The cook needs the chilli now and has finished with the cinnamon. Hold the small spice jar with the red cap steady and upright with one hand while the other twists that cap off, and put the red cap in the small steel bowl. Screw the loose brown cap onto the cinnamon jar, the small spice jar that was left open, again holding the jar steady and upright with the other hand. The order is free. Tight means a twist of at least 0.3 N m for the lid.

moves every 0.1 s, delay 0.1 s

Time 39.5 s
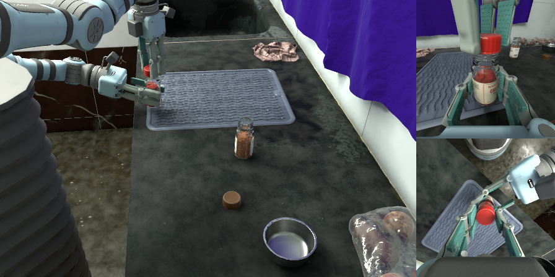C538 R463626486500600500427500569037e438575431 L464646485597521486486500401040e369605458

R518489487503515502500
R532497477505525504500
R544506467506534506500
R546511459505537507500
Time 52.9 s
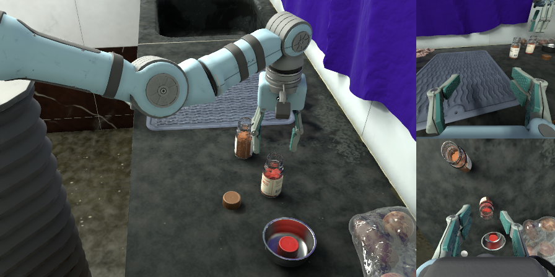C538 R533626410502600503599498486063e480579382 L464646485597521486486500401100e369605458

R475495534513523494500
R474494536516523494503
R474493535518521494500
R476493531518518495500
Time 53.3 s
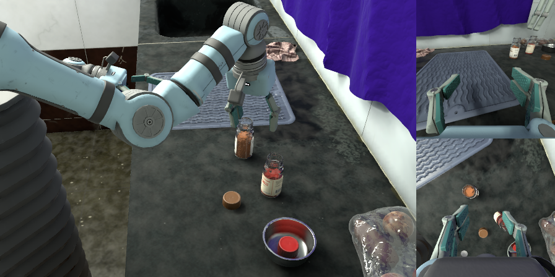C538 R523623425517597519588494453069e474590377 L464646485597521486486500401100e369605458

R481494523515514497500
R488496514510509499500
R495499507505504500500
hold
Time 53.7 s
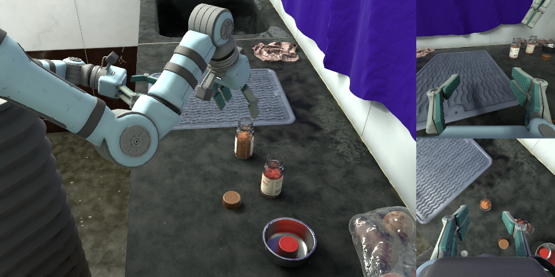C538 R516621433527591532578499437069e468598374 L464646485597521486486500401100e369605458

hold
hold
hold
R501505501500500500497
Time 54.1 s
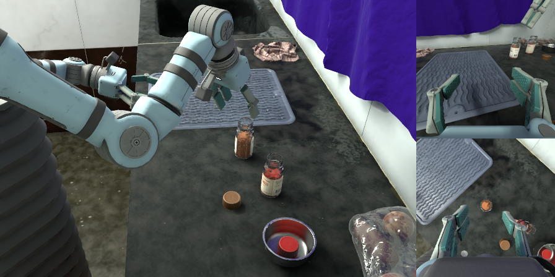C538 R516621433526591533578500437069e468598374 L464646485597521486486500401100e369605458

R503513503500500500493
R507522506
R509528508
R507525509
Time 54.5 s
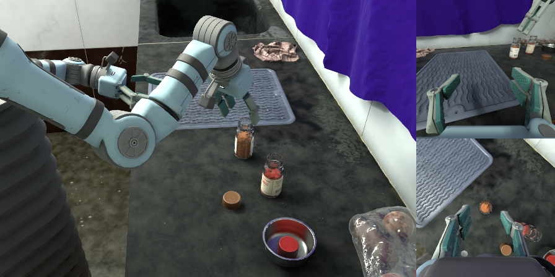C538 R518628435526591533578501437062e466599375 L464646485597521486486500401100e369605458

R505518507
R503510504
R501506501
R500502500
